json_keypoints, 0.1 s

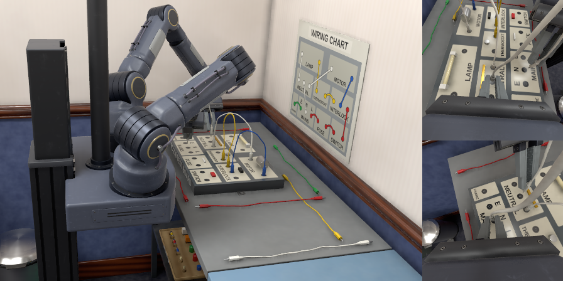R 305 319 89, 14 55 -82, 97 -25 0, 11. L 411 382 90, 0 -65 -76, -100 0 0, 11. Base. Camera -102 -1333 750, 27 89 -37, 96 -27 6
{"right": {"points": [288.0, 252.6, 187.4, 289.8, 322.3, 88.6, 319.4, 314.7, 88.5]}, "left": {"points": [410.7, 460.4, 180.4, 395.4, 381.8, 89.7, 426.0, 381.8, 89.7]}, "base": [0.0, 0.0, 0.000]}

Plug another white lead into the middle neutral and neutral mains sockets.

{"right": {"points": [288.3, 252.6, 176.0, 295.6, 320.9, 77.0, 315.0, 315.8, 77.0]}, "left": {"points": [409.8, 460.2, 170.4, 399.7, 382.0, 79.4, 420.0, 382.0, 79.4]}}
